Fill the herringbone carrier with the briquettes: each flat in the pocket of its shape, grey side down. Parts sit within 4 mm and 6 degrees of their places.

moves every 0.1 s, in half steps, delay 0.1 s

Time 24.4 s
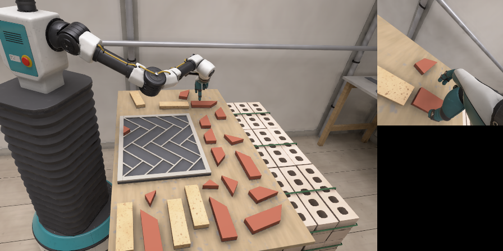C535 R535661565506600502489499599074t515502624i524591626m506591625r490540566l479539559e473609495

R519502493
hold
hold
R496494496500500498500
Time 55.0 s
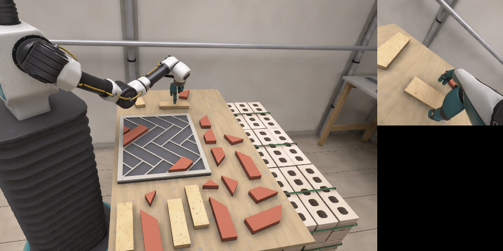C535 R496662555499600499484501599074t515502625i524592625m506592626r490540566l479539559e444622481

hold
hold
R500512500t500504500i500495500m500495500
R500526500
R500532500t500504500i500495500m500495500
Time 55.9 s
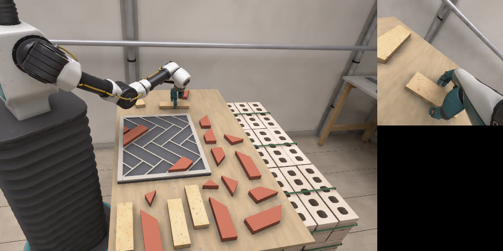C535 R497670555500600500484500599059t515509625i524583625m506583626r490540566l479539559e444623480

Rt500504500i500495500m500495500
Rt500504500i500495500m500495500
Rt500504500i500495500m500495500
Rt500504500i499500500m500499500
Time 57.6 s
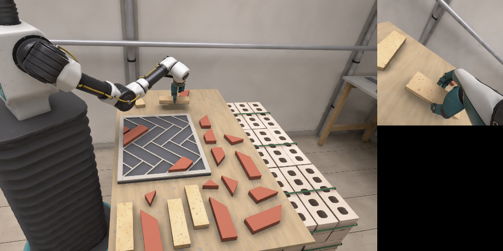C535 R497659553500600499498501600043t515516625i523575626m506575625r490540558l479540553e440627479

R496480474496538500500
R496486474494538502500r499501499l500501499
R496490472494540502500
R496492472494540502500
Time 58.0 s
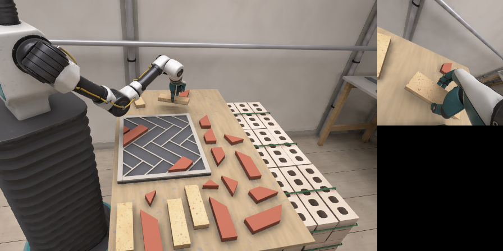C535 R497657547499600495526505597043t515516625i523575626m506575625r490541557l478541552e435632477

R496494474496538502500r500502499
R498494474496538502500
R498494472496540502500
R496496472496538502500
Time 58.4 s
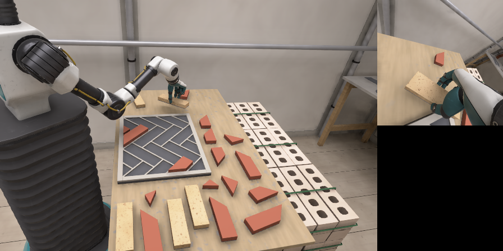C535 R497657541495600493552508585043t515516625i523575626m506575625r490543556l478541551e430635476

R496496472496538502500
R496494472496538502500
R496494472496540504500
R496494474496540504500
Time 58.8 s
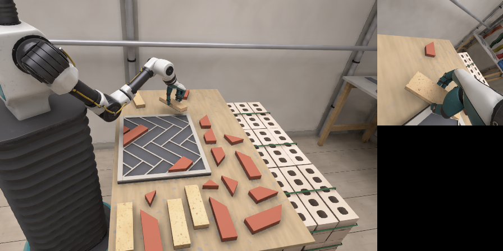C535 R496657535492599493574511567043t515516625i523575626m506575625r490543556l478541551e426637476

R498496472496538504500
R498496472496538504500t502535489
R498496470496538504500
R496496472498538504500
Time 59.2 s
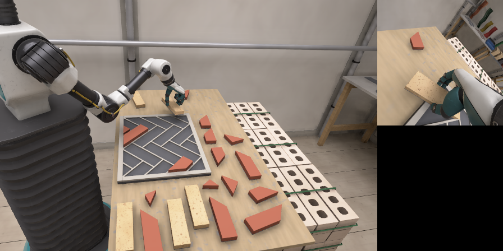C535 R496657529486599494589515542043t515516624i523575626m506575625r490543556l478541551e425638475

R496496472498538504500
R496496474498538504500
R498496476500534504500
R498496480500526504500
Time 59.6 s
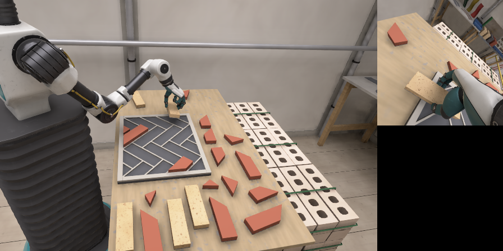C535 R496657523482598497597518516043t515516624i523575626m506575625r490543556l478541551e424638475

R497496486498518502500
R497496492498510500500
hold
R498494500500500500500
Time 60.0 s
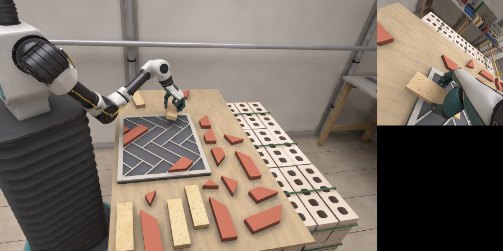C535 R496657521481598499598519505043t515516624i523575626m506575625r490543556l478541551e424638475

hold
B500500499
B500504493
B499512482
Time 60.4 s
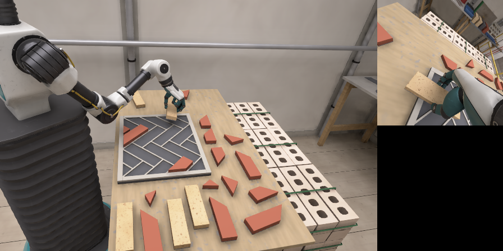C535 R496658520480598499598520504043t515516624i523575626m506575625r490543556l478541551e424638474

B498521469
B497529456
B497536445
B498541436
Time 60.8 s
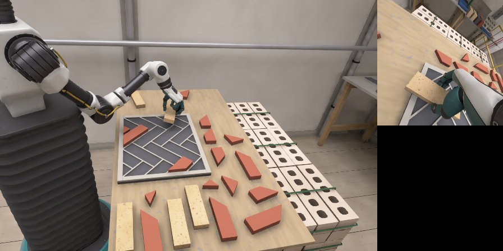C535 R493657511481598501598519492043t515516624i523575626m506575625r490543556l478541551e416638475

B498546429
B498549424
B498550422
B498550423
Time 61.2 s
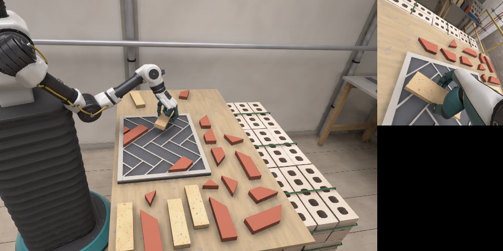C535 R487657496481598505594520471043t515516624i523575626m506575625r490543556l478541551e404638477

B498548425
B498545430
B498540438
B498533449
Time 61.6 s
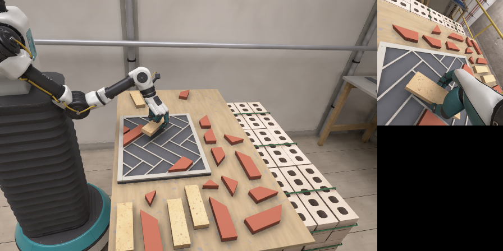C535 R479657484483598509587519454043t515516624i523575626m506575625r490543556l478541551e396638480

B498526460
Rt501535490i499482495m500483495 B498518472
B499509485
hold
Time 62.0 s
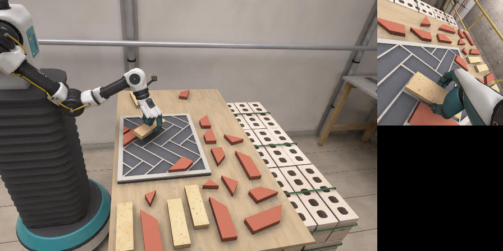C535 R473657479484598510581519445043t513517624i524574625m506575626r490543556l478541551e389638484

hold
hold
Rt504534490m499482494
hold
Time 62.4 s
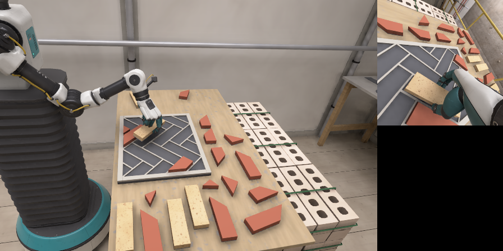C535 R474658477484598511581520445043t513517624i524574625m506575626r490543556l478541551e389638484

hold
Rt505535490
hold
hold
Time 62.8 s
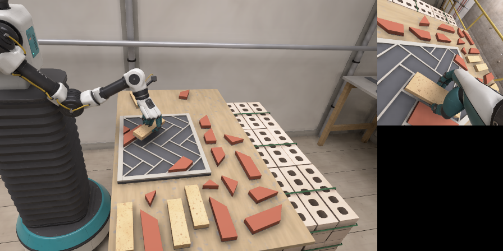C535 R474657478484598510581520445043t514516624i524575625m506575626r490543556l478541551e389638484

hold
R500506502500502500500
R500516502
R500524502498502500500
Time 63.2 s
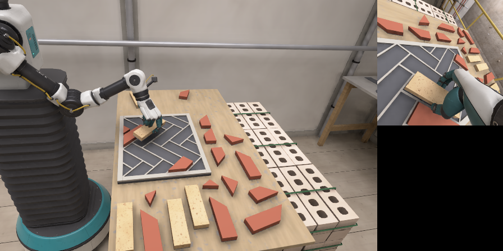C535 R474660478483598511581520445043t514516624i524575625m506575626r490543556l478541551e388639484

R500522502498502500500
R498516502
R498508502
hold
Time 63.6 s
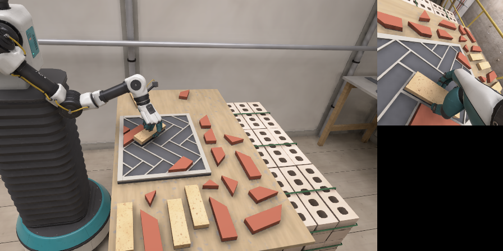C535 R474664478483598510580519444043t514516624i524575625m506575626r490543556l478541551e387640483

R498496502
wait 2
R498498502t505535490
R498500502
R498504500
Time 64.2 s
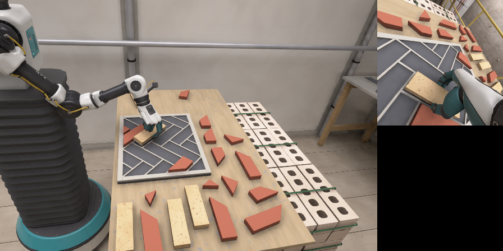C535 R474665478484598510580519444043t515516624i524575625m506575626r490543556l478541551e387640483

R498504500
R498502500
R500500500
hold
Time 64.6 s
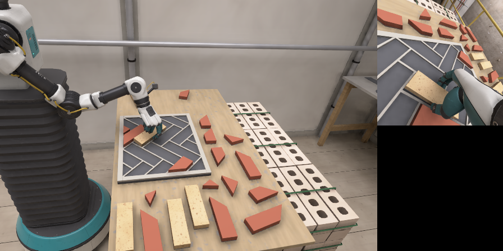C535 R474667478483598510580519444043t516516624i524574625m506575626r490543556l478541551e387640483

hold
hold
R498496502t502518497i499491499m500491498
R498492502t501500500i500499500m500499500
R498480502t500498500i500502500m500502500
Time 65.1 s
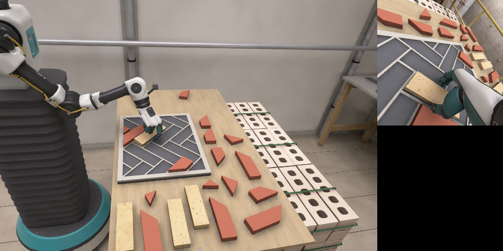C535 R475667478484598510581519444044t515516625i524575625m506575626r490543556l478541551e387640483

R498466498500498500500t500496500i500504500m500504500
R495456482500496498500t500491500i500510500m500510500r500499502l500499502
R495454460498492498500t500486500i500515500m500515500r500497503l501497503
R493464431498486498500t500490500r500499505l500498505
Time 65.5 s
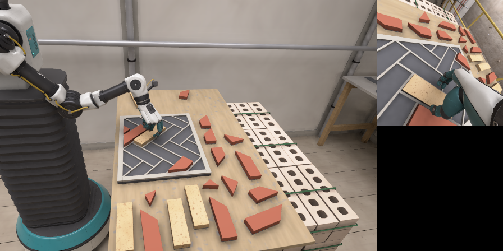C535 R474660475484598510582518445059t515508625i524582626m506583626r490542557l478541552e389640480

R493476407498480496500t500496499m500506499r500499503
R490488393498478496500l500500502
R490494391498476496500t500501500r500501503l501500502
R490496391498476496500r500501504
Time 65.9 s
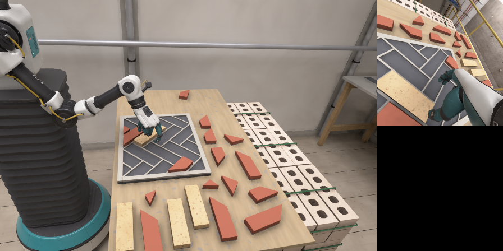C535 R473657455486599506589516457074t515502624i524591625m506591625r490541561l478539556e388643458

R490494391496478494500l501500502
R490496389498478494500r500500502l500500502
R490496389498478494500r500499501
R492496391498478494500
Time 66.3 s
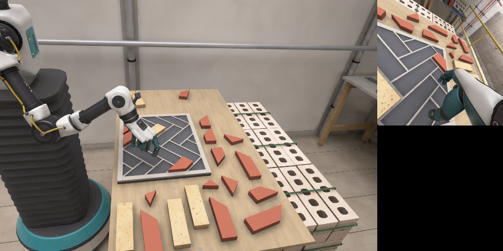C535 R472657431489599502596512473074t515502624i524591625m506591625r490542565l479539559e381639428

R492496391500478494500r500499501
R490496391500476494500
R490496391500476494500
R490496389500478494500
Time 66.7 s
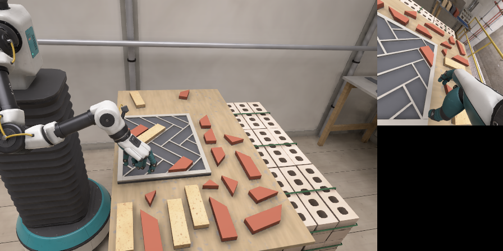C535 R471657407492600500599508490074t515502624i524591625m506592625r490541566l478539559e371623400

R492496389500478494500
R492498389501478492500
R492502389501478492500
R494510395500480494500
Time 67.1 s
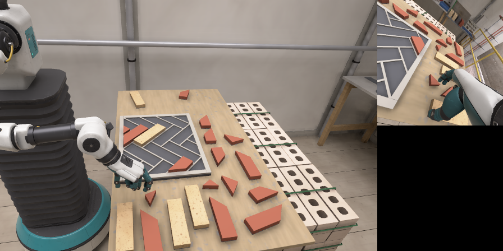C535 R469657383496600499600504507074t515502624i524591625m506592625r490541566l478539559e367604387

R495518407500482494500
R495522431500486496500
R493518453500490498500
R495508482500494500500
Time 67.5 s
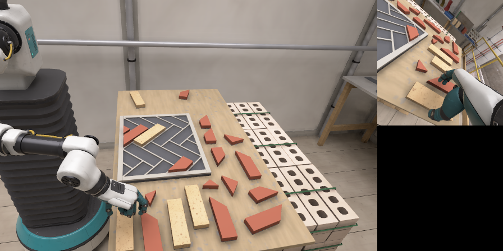C535 R469661365500600500598500518074t515502624i524591625m506592625r490541566l478539559e372605390

hold
R498496504
hold
R496500502t500505500i500495500m500495500
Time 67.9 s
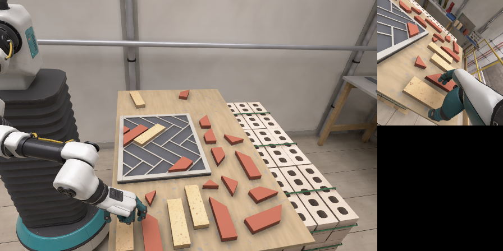C535 R469662364500600500598500520074t515502624i524591625m506592625r490541566l478539559e373606390

R496510502
R496524502i500495500m500495500
R498530504t500504500i500495500m500495500
R498530504t500504500i500495500m500495500
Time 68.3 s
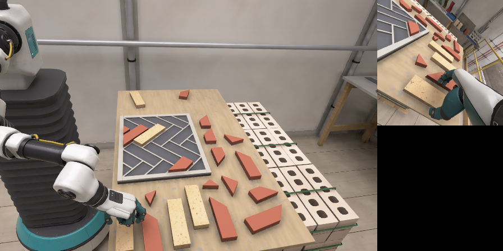C535 R469666363500600500598500520064t515507624i524586625m506586625r490541566l478539559e374609392

R498522504t500504500i500495500m500495500
R498514504t500504500i500495500m500495500
Rt500504500i500495500m500495500
R496498502t500504500i500495500m500495500
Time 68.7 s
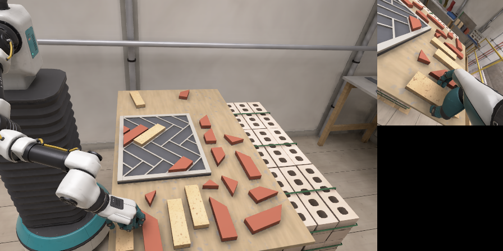C535 R469671364500600500598500520052t515512624i524579625m506580625r490541566l478539559e375611394

Rt500504500i500495500m500495500
Rt500504500i499500500m501500500
Rt500501500i499499500m500499500
Rt501513498i499493499m500494498r500500499l501500499
Rt502525494i499486497m499486496r500500497l501500497
Rt502533491i499481496m499482495
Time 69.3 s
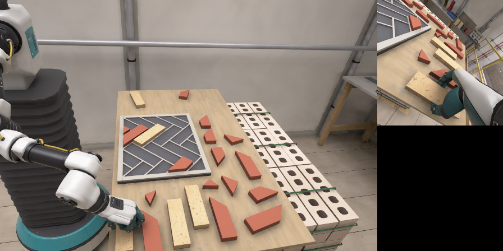C535 R468671363500600500598500520045t515517624i524577626m507577625r490541565l479539559e375611394

Rm499483495r500500497l501500497
Rt502533491i498481496m499482495r500500497l501501497
R498494502t502534490
R498482502r500500497l500500498
